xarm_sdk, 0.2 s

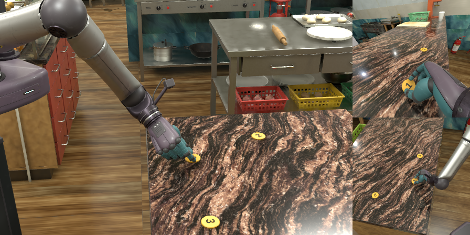R 538 328 37, 41 50 -76, 77 -64 0, 15, tips 15 25 124, 16 66 125, 6 45 63, -11 43 56, -22 42 51. Camera 1214 -522 688, -58 68 -44, 76 65 -1
arm.set_servo_cartesian([538.5, 327.9, 36.6, -179.9, -40.1, 50.5])
arm.set_gripper_position(134)
arm.move_thumb(14.8, 25.2, 124.1)
arm.move_index(15.6, 66.1, 125.1)
arm.move_middle(6.2, 44.5, 63.2)
arm.move_ring(-10.5, 43.2, 56.4)
arm.move_little(-21.9, 41.5, 51.3)

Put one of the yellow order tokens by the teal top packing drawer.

arm.set_servo_cartesian([475.6, 352.7, 34.1, -180.1, -39.6, 53.6])
arm.set_gripper_position(3)
arm.move_thumb(15.8, 31.7, 122.6)
arm.move_index(16.5, 60.0, 123.6)
arm.move_middle(6.2, 44.6, 63.1)
arm.move_ring(-10.4, 43.1, 55.4)
arm.move_little(-21.6, 41.5, 51.2)
